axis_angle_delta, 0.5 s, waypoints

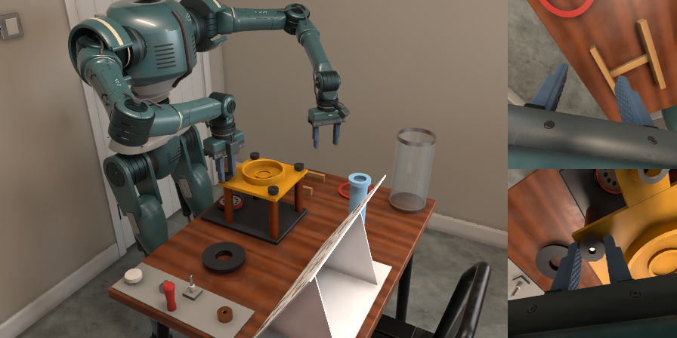R 329 -87 176, 1 0 -100, 24 97 0, 28. L 469 279 152, 0 1 -100, -66 -75 -1, 58. Base. Camera 1029 -1023 818, -48 74 -47, 85 53 -4

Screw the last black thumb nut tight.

right position: 0.0 0.0 0.0; rotation: 0.00 0.01 -1.00 69.5; gripper: 2.4
left position: 0.0 0.0 0.0
base: 0.0 0.0 0.0
